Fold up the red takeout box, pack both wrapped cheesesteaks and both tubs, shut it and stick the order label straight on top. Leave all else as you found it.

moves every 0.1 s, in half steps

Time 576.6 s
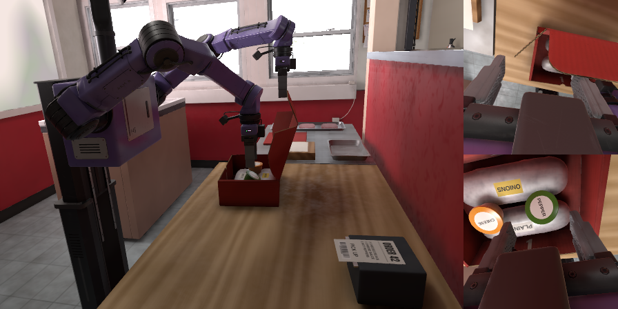C517 R512582502500600500485500401076e460490447 L543534541500600500485500401094e476488590

R499500498
R499500498
hold
hold
R503524500502500506500e514524498
R504548499502500512500e524544501
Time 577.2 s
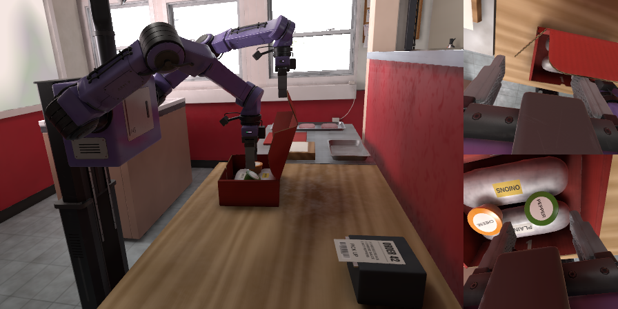C517 R512584501498600501485500401076e460491447 L543533541500600500485500401094e476488590

R504564499502500514500e529556504 L502500499
R504562499502500512500
R503554500
R500544500
R500526500500500500500
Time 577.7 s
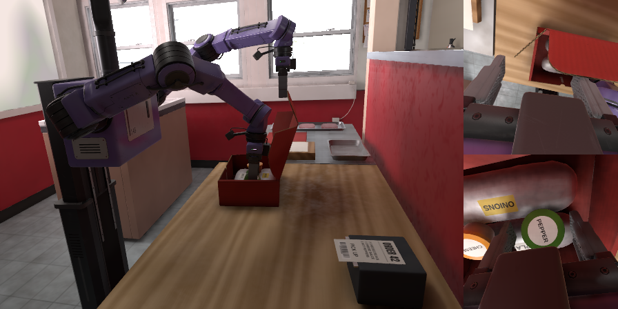C517 R512597501491600501485500401076e465502448 L543534541500600500485500401094e476488590

hold
R500502500
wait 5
R500498500
hold
hold
hold
R499500498500500500497
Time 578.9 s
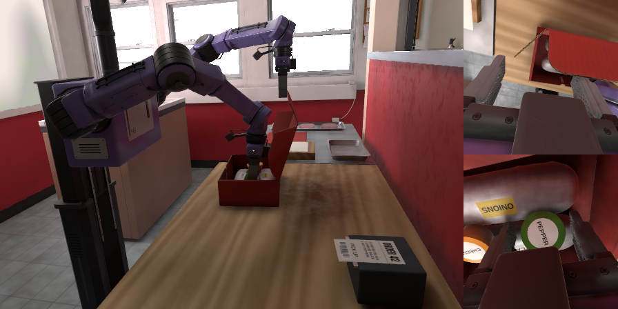C517 R512598501491600501485500401076e466502448 L543534541500600500485500401094e476488590

hold
R500500500500500500497
hold
R500500500500500500497
hold
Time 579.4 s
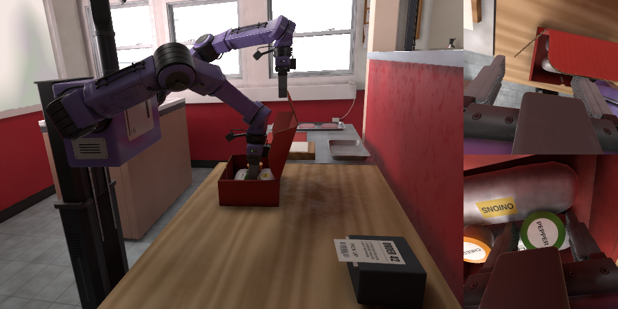C517 R512598501491600501485500401067e466502448 L543534541500600500485500401094e476488590

R500500500500500500497
hold
R498500501500500500497
hold
R500500500500500500497
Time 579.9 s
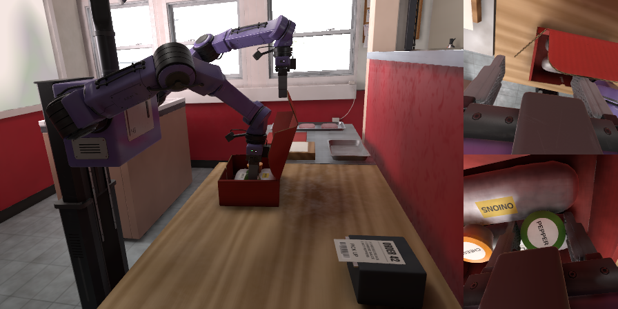C517 R512598501491600501485500401061e466502448 L543534541500600500485500401094e476488590

hold
R500500500500500500497
hold
R500500500500500500497
hold
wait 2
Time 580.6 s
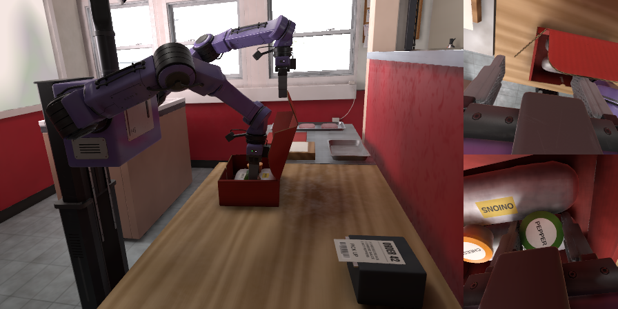C517 R512598501491600501485500401055e466502449 L543534541500600500485500401094e476488590

Re502508490
Re505524475
Re509538464
R499498498e509542464
R500492500498500488500e500516469
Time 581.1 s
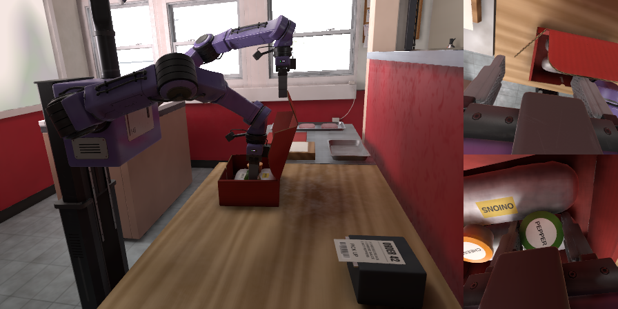C517 R512598501491600501485500401055e467508443 L544534541500600500485500401094e476488590

R500482503496500477500
R502478506496500467500
R504482505493500464500
R504490505492500462500
R504496505493500464500e486458517
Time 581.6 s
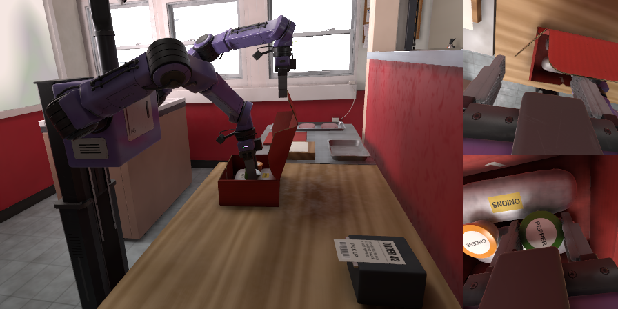C517 R513594502518598497485500401055e464500442 L543533541500600500485500401094e476488590

R504496505495500463500
R504496505495500463500
R502494506493500464500
R502494506494500465500e485468544
R501496504496500474500
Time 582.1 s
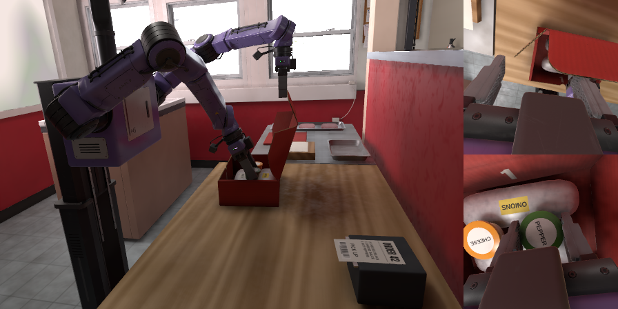C517 R514593504546589493485500401055e460490450 L543534541500600500485500401094e476488590

R501498502
hold
hold
hold
R500504500
R500508500
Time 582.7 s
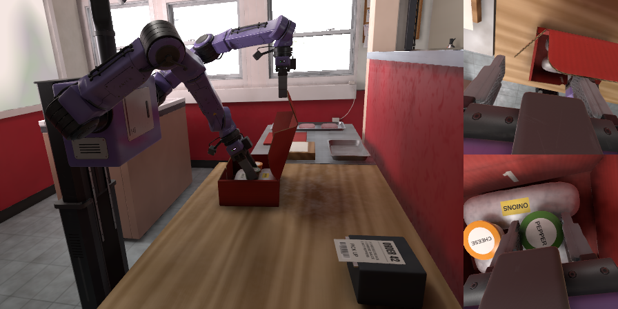C517 R514593504549587493485500401055e459489452 L543534541500600500485500401094e476488590

R500512500
R500512500
hold
hold
R499502498
hold
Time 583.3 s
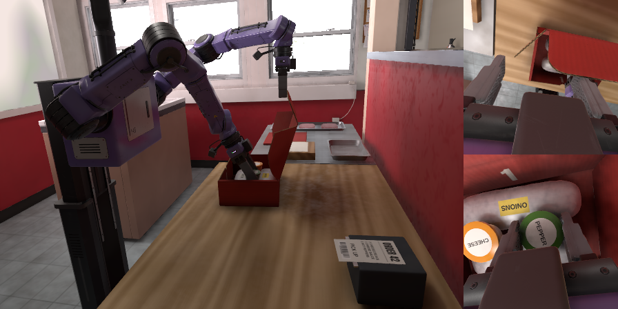C517 R514595504549587493485500401055e460490453 L543534541500600500485500401094e476488590

hold
R500502500500500500514
hold
hold
hold
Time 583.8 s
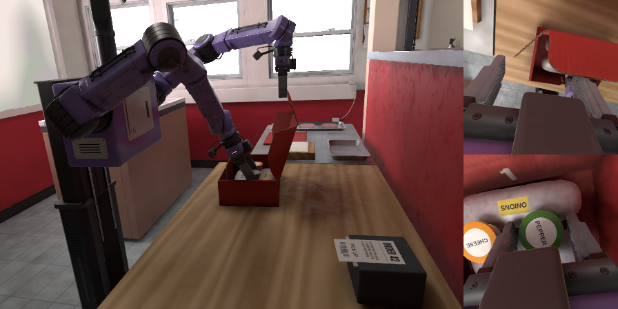C517 R514596504549587493485500401069e460491453 L543534541500600500485500401094e476488590

hold
hold
R496478501
R490454498
R481436487500500506500e475466464
R471430475502500514500e471468438
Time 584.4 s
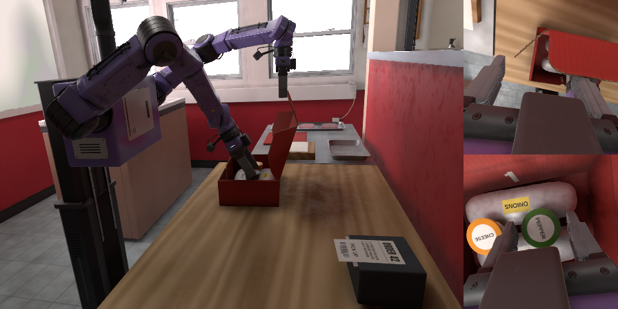C517 R513589503548587493485500401069e457486450 L543534541500600500485500401094e476488590

R460430450505500527500e466476408
R452434428507500539500e460486387
R451438411509500542500e453498377
R455442404511500541500e450510380
R469448398513498534500e447520385
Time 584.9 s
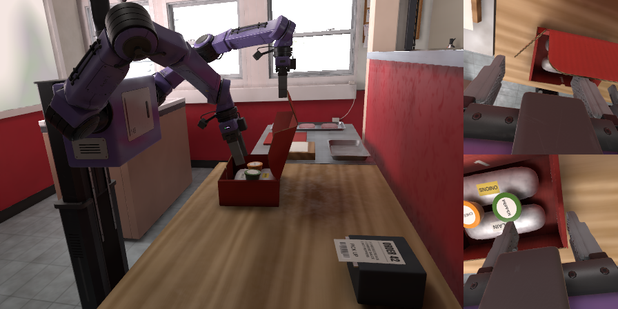C517 R503574487524597498485501401069e448483425 L543534541500600500485500401094e476488590

R483458391515498527500e445530392 L493498501
R495466386518498521500e443538399 L463498505
R502470385520500517500e444542409 L428498511
R505470385520500514500e445544423 L404502516
R503472392517498514500e452538441 L396508520
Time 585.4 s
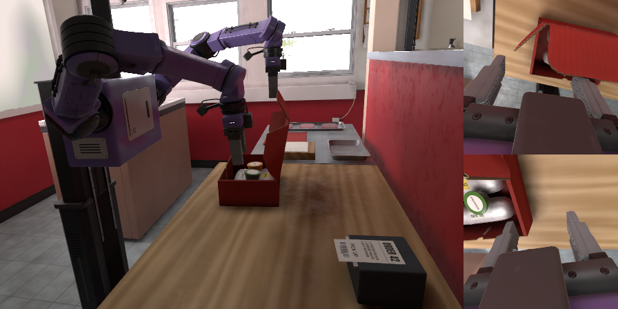C517 R502565461507599512485513402069e435492402 L533533542500600500485500401094e471485599

R503482426511498509500e470526465 L398518519
R503494463 L403526519
L415532517
L425532517e473512549
L432532513
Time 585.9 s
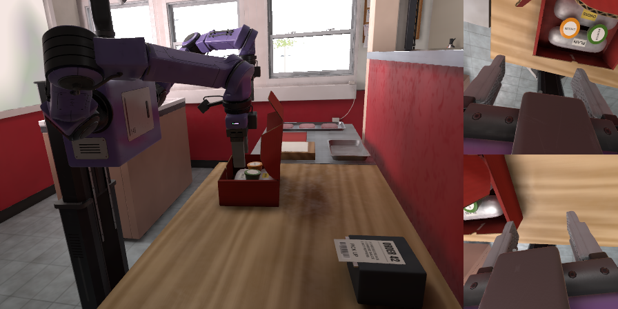C517 R503562452503598517485517403069e431495397 L512539546501600500485500401094e461485613

L438534511
L444538508
L447540508
L449540514
L454538526e483528538
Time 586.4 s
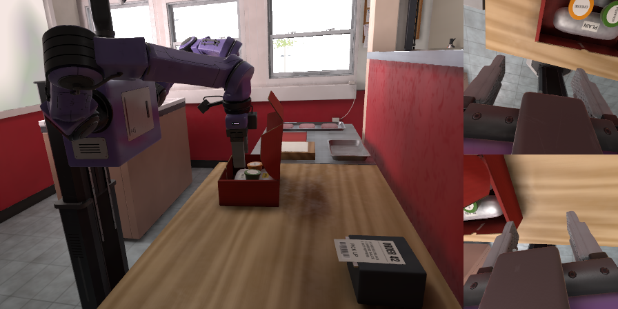C517 R502563451503599517485517403069e431495397 L498548548500600500485500401094e457488621

L464528557e468546558
L479518586e456564574
L507514601496500501500
L535516604491500502500
L562520597490500503500
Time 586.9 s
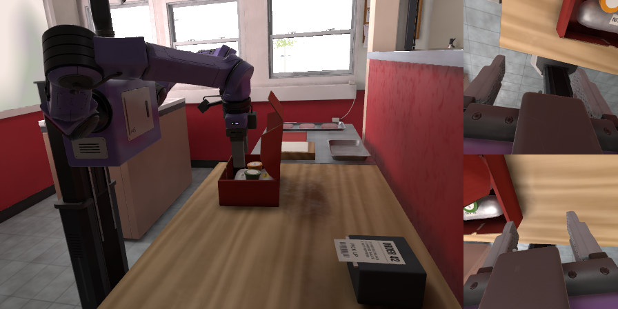C517 R502562452503599517485517403069e431495397 L495553566500600497485497401094e447503636

L577522587490500503500
L587528565488500502500
L593534539487500503500
L594540512488500502500
L590540492490500501500e552486466
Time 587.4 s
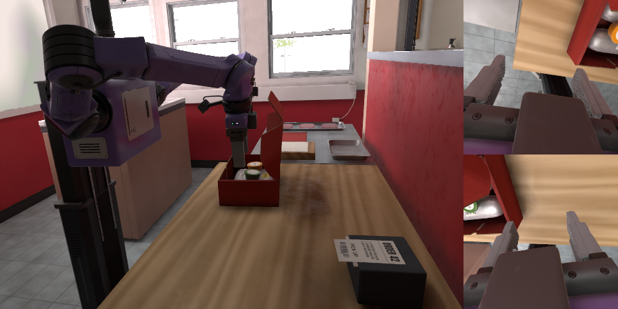C517 R502562452503599517485517403069e431495397 L514560579497599486485486402094e449508637

L562528487493500498500e539494475
hold
hold
hold
L500500500
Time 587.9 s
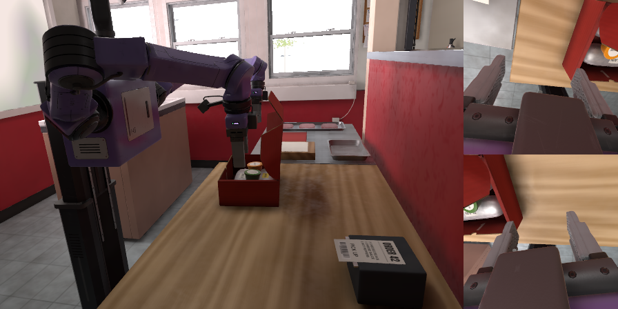C517 R502562452503599517485517403069e431495397 L522564578497599483485483403094e454507634

R506500498501500502525 L509500498
R535500492503500500500 L535498492498500501500
R565498484504500499500 L565492484496500501500
R585496480504500499500 L586490477496500501500
R592498482504502499500e557514533 L590492473496500501500
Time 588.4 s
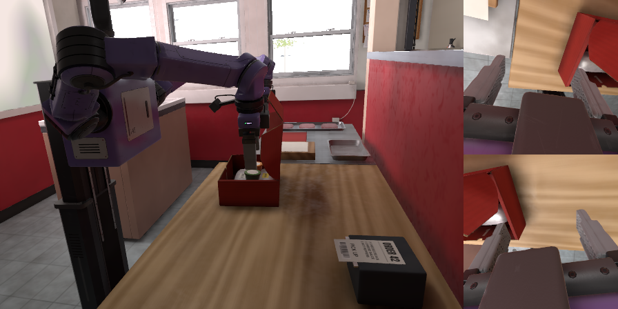C517 R512562450503598519485519403094e437496401 L532563576497598481485481403094e461504627

R587496497e561516540 L582490464
R578492515502502499500 L568490453497498500500
R555492537502506499500 L540492442497494497500
R535494554502510499500 L514494436499490498500
R517498557499508498500 L496496440e513496478
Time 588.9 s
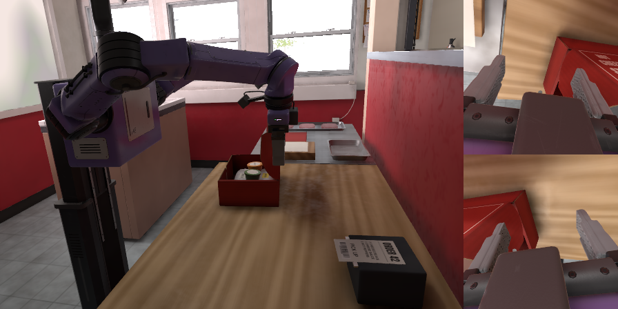C517 R528561454503598521482521404094e449497411 L545561565497598479488479403094e472501614

R510498552 L490498448e510498484
R508498546 L491500455
R505500543 L492500460
R487502532 L479500476499500498500
R468504522500500497500e483492483 L462504493499500496500
